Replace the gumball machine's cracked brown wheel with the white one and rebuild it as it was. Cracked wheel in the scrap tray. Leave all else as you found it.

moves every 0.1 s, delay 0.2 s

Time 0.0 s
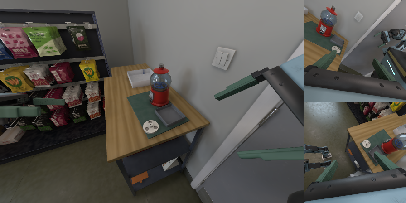C538 R540544284445578529497464593110e617484209 L434549304594524525534456417110e374589235 E492538

hold
R500496499e510503505 L500496500e497493497
R500488499501500500500e523506513 L500487499501500500500e493480493
R501480499e529503519 L501477498e491468490
R501476500e526498521 L501474499e493464490
R500478500e521494521 L500478500500500500500e496467491
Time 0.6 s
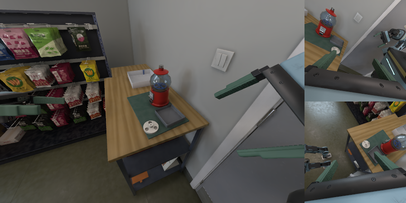C538 R540543285445578529497463593110e622489212 L434548305594524525534457416110e373588235 E492538

R499486502e517494521 L499488501e498473490
R500497502499500500500e513502520 L500498502499500500500e498484492
R505501503500500500500 L506494501500500500500e501501503
L503478496504500501500e501496506
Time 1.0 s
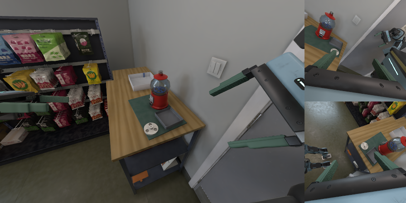C537 R540545289445578529497463593110e631496224 L433553310594524525534455417110e371584236 E492538

R503495500501500501500
hold
hold
R503500500
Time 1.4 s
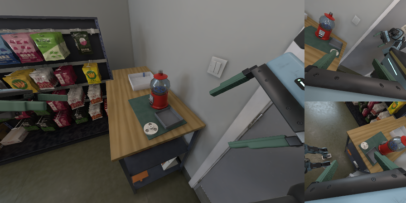C538 R540544289445578530497462593110e631496223 L433549309594524525534457416110e371584236 E492538

R503500500e497496496
Re495494494
hold
hold
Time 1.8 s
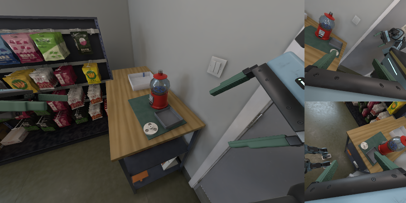C538 R540544289445578530497462593110e629495223 L433549309594524525534457416110e370584236 E492538

hold
hold
hold
B500500499
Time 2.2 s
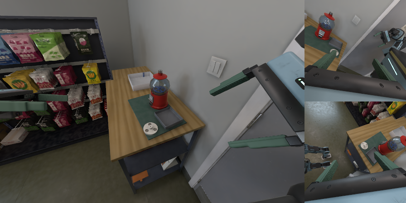C538 R540544289445578530497462593110e629494222 L433549309594524525534457416110e370584236 E492538

B502502491
B507506477
B511510462
B515514448
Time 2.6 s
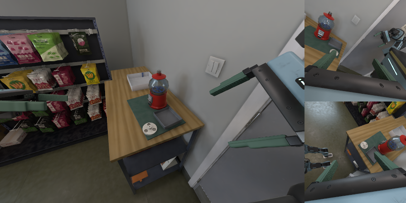C538 R540544289445578530497462592110e628494223 L433549309594524525534457416110e370584235 E492538

B518516438
B520517432
B521518429
B521518429
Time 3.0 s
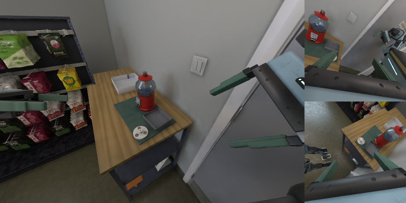C538 R540544289445578530497462592110e629494224 L433549309594524525534457416110e371584232 E492538

B519516432
B517514440
B514512450
B510509464
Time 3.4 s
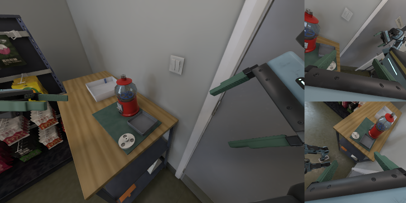C538 R540544289445578530497462593110e630494224 L433549309594524525533457416110e371584232 E492538

B506505479
hold
B500501499
B500501499
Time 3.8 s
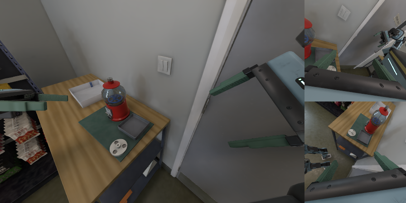C538 R540544289445578530497462593110e629494222 L433549309594524525534457416110e370584236 E492538

B501501496
B501501494
B502502493
B503503491
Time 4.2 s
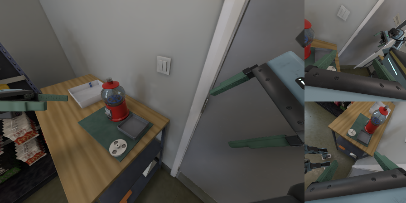C538 R540544289445578530497462592110e629494222 L433549309594524525534457416110e370584236 E492538

B503503490
B503503489
B503503488
B504503486
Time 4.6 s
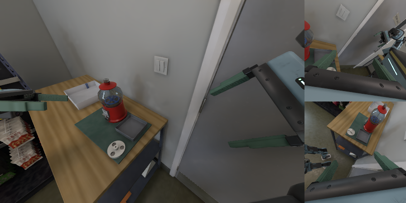C538 R540544289445578530497462593110e629494222 L433549309594524525534457416110e370584236 E492538

B504504485
B504504485
B504504484
B505504483
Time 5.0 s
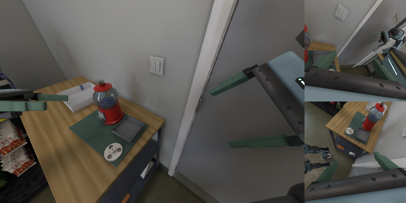C538 R540544289445578530497462593110e629494222 L433549309594524525534457416110e370584235 E492538

B505505483
B505505483
B505505482
B505505482
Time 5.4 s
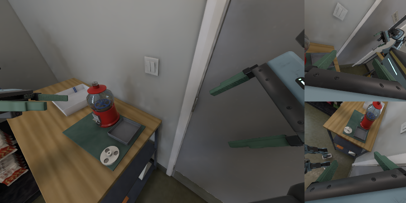C538 R540544289445578530497462593110e629494222 L433549309594524525534457416110e370584235 E492538

B505505482
B505504482
L500500500 B505504483
B504504484
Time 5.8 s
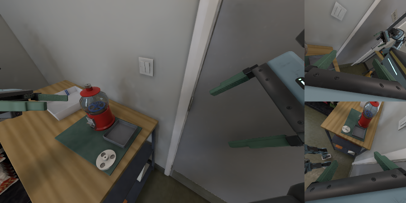C538 R540544289445578530497462592110e629494223 L433549309594524525534457416110e370584235 E492538

B504504484
B504504484
B504504485
B504504486
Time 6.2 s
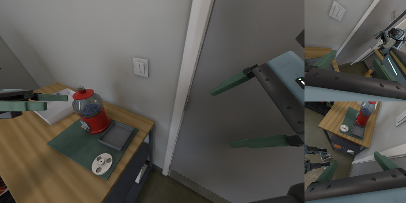C538 R540544289445578530497462592110e629494223 L433549309594524525534457416110e370584235 E492538

B504504488
B503503489
B503502490
B502502491
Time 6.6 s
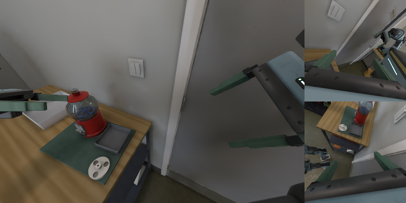C538 R540544289445578530497462593110e629494222 L433549309594524525534457416110e370584236 E492538

B502502492
B502502494
B501501496
B501501497
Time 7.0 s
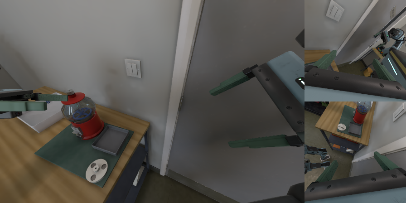C538 R540544289445578530497462592110e628494222 L433549309594524525534457416110e370584236 E492538

hold
hold
hold
hold
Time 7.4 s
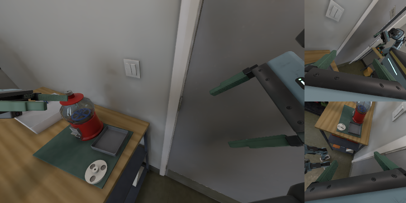C538 R540544289445578530497462593110e628494222 L433549309594524525534457416110e370584236 E492538

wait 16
E511501
E537502
E571503
E603504
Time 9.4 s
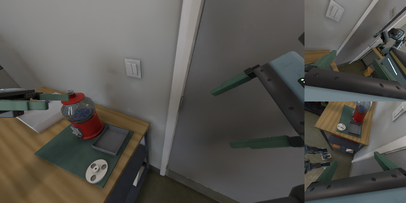C538 R541544288445578531499462593110e628494219 L435549310594524523532457416110e370584239 E493538

E623505
E627506
E614505
E586504
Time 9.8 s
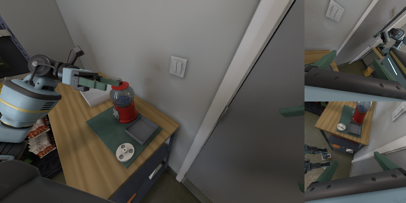C539 R562544266463578551538462585110e613494168 L475548330595524482494457410110e387583293 E518539

E551502
hold
hold
hold
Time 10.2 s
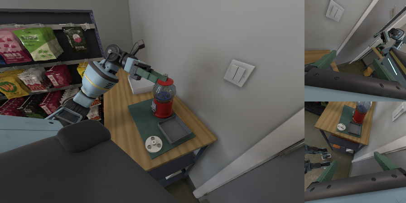C540 R572543243483578561565462566110e585494132 L513548333583524450463457418110e417583329 E538540

hold
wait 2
L501500502501500502460
L502501505502499504460
L503502510504499507460
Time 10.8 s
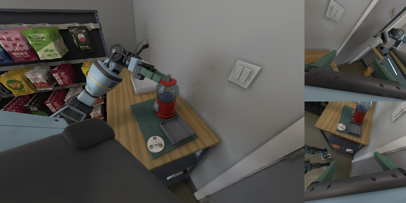C540 R572543242484578561566462565110e584494131 L515548333582524448461457418110e419583331 E539540

L505503514506499511460
L506502518507498514470
L507503521508498516500
L507504522509498517500
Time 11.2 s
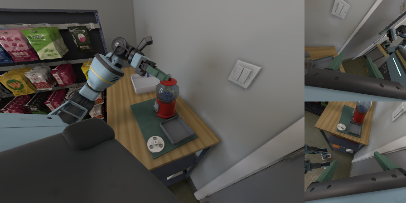C540 R572543242484578561566462565110e584493131 L517549338579538452468458415058e421578334 E539540

L506503522509498517500
L506502522509498517500
L506502522509498516500
L506503522509498516500
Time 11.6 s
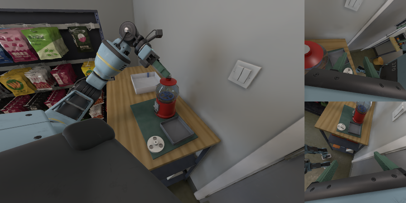C540 R572543242485578561566462565110e584493131 L519550348567562460480463409050e430567340 E539540

L506503522509498517500e521468506
L506502522509498517500e516464504
L505501522510497516500e515464502
L505501522509497516500e518465500
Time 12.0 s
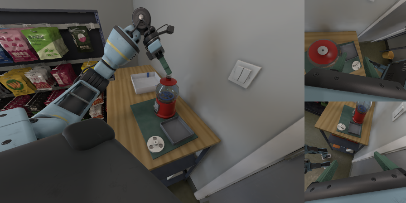C540 R572543242485578561566462565110e584493131 L522552357550581470490471405050e441556343 E539540

L505500522509498517500e520464497
L505501523509498517500e523466495
L505500522509498516500e527468494
L505501522509498516500e527471491
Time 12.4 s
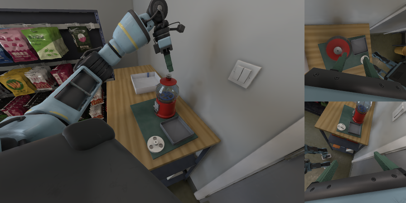C540 R572543242484578561566462565110e584494131 L523552367529594483499483401050e449540343 E539540

L504502520509499515500e528475491
L504504517507499512500e524483491
L503507512505499509500
L501510507503499505500
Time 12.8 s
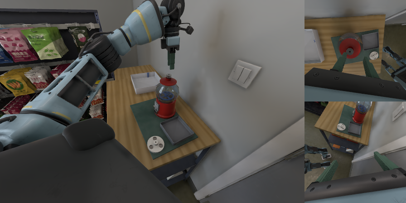C540 R572543241484578561566462565110e583493131 L525552376507600496503496400050e460527339 E539540

L500514503e499501501
L500508501501500501500e496500500
hold
L501500499500500500500
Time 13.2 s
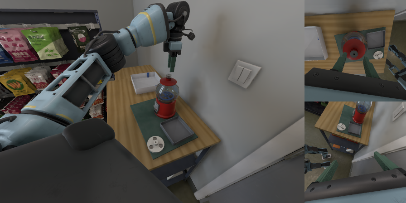C540 R572543241484578561566462565110e584493131 L525557379500600499505499400050e465526338 E539540

hold
hold
hold
L500500500500514500494
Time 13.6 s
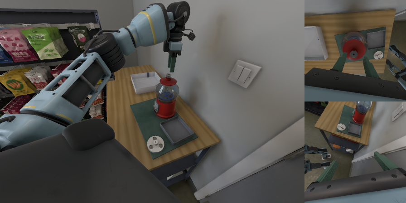C540 R572543241484578561566462565110e583494131 L525557379500600500505500400050e465525338 E539540

L500500500500529500500
L500500500500542500500
L500500500500551500500
L500500500500555500500e498496499
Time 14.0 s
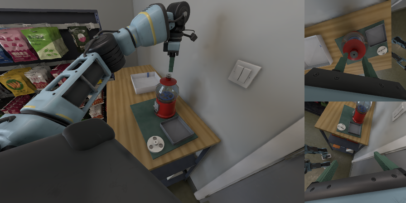C540 R572543241484578561566462565110e584494131 L526557379500600500476500403044e465525338 E539540

L500500500500557501500
L499499500500556501500
L500501500500556500500
L500500501500557500500
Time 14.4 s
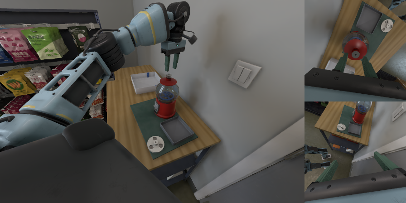C540 R572543241484578561566462565110e584494131 L526557379500600500413500450044e465525338 E539540

L500500500500557500500
L500500500500556501500
L500500500501554501500
L500500500500547500500
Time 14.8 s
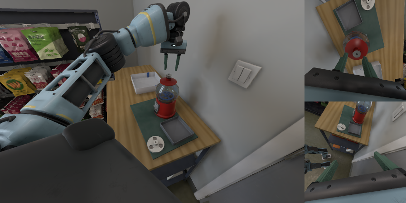C540 R572543241484578561566462565110e584494131 L525557379500600500405500531044e465526338 E539540

L500500500500536500500
L500500500500520500500
hold
hold
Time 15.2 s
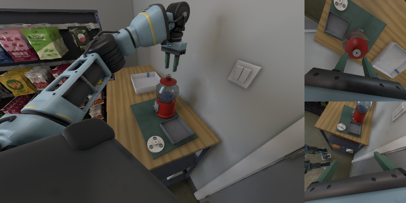C540 R572543241484578561566462565110e584494131 L526557379500600500441500581044e465526338 E539540

L499505501
L498510502500500500500
L497518502
L497522502
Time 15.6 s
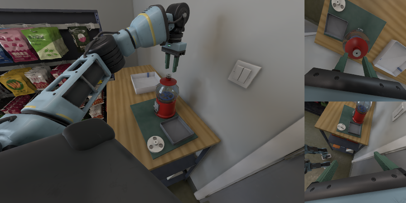C540 R572543241484578561566462565110e584494131 L525558379500600500443500582044e464526339 E539540

L498520502
L499513501
L500506500
hold
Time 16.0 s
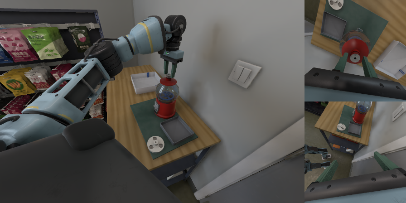C540 R572543241484578561566462565110e584494131 L524567380500600500443500582044e462531340 E539540

hold
L500500500500500500460
L500500500500500500460
L500500500500500500465
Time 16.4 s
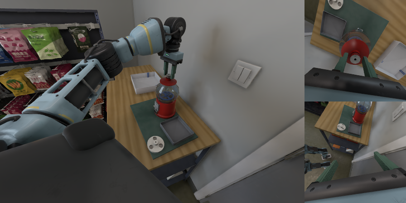C540 R572543241484578561566462565110e584494131 L524568380500600500443500582043e461532340 E539540

hold
L500500500500499500500
L500500500500493500500
L500500500500488500500
L500500500500491500500
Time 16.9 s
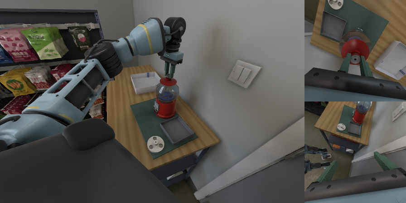C540 R572543241484578561566462565110e584494131 L524568380500600500442500582027e461532340 E539540

hold
hold
L500500500500477500500
L500500500500454500500
